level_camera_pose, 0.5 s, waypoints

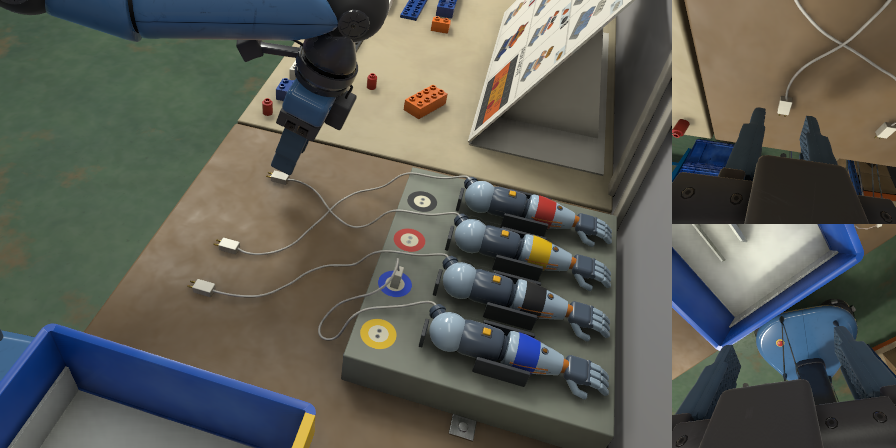R -275 401 240, 0 100 0, -66 0 -75, 94. L -33 523 641, -29 95 9, -30 0 -95, 37. Camera 576, 3 71 70, 100 -5 0
R431600310500600500434500425094 L492631410471595509470500405037

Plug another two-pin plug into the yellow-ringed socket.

L490640410456588514470501405026
